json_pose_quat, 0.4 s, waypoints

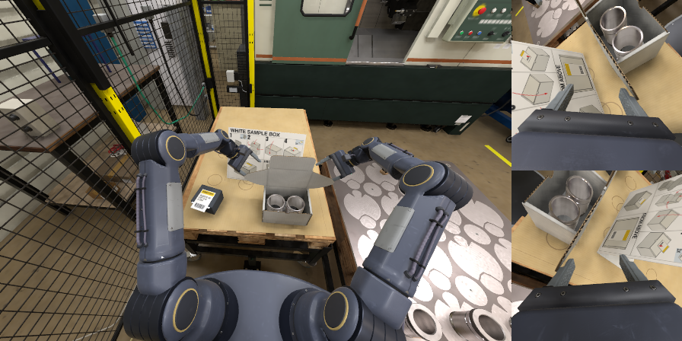R 611 -269 338, 6 62 -78, 79 45 42, 85. L 610 66 338, 5 -63 -78, -78 46 -42, 86. Base. Head 5 48. Camera 53 6 952, 66 6 -75, 9 -100 0
{"right": {"position": [0.611, -0.269, 0.338], "rotation": [0.120, -0.423, -0.843, -0.310], "gripper": 0.085}, "left": {"position": [0.610, 0.066, 0.338], "rotation": [0.125, 0.417, -0.845, 0.311], "gripper": 0.086}, "base": [0.000, 0.000, 0.000], "head": [0.086, 0.839]}

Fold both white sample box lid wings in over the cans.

{"right": {"position": [0.560, -0.258, 0.339]}, "left": {"position": [0.561, 0.055, 0.338], "rotation": [0.124, 0.417, -0.845, 0.312]}}
